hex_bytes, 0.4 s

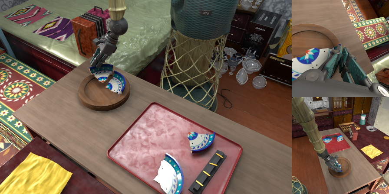R -248 716 909, -55 82 -16, -35 -5 93, 6. Camera 829, 1 73 68, 100 -1 0

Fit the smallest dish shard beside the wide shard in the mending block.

7707EE8D08018107F3FF4
